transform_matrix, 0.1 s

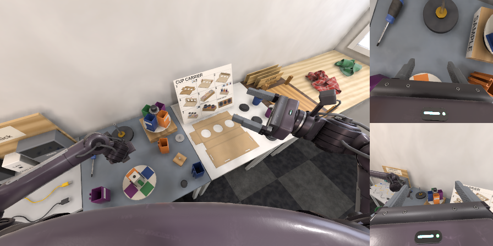R 401 -175 495, 55 83 -7, 83 -55 4, 110. L 415 302 126, 36 27 -90, 60 -80 0, 77. Base. Camera 126 -1 790, 58 -1 -81, -1 -100 0
right matrix: 0.007 0.834 0.551 0.401 0.081 -0.550 0.831 -0.175 0.997 0.039 -0.071 0.495; gripper: 0.110
left matrix: 0.714 0.602 0.357 0.415 0.540 -0.799 0.265 0.302 0.445 0.003 -0.896 0.126; gripper: 0.077
base: 0.000 0.000 0.000

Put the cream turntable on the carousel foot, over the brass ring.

right matrix: 0.008 0.834 0.551 0.401 0.081 -0.550 0.831 -0.176 0.997 0.038 -0.072 0.495
left matrix: 0.694 0.636 0.337 0.398 0.571 -0.772 0.281 0.292 0.438 -0.003 -0.899 0.129
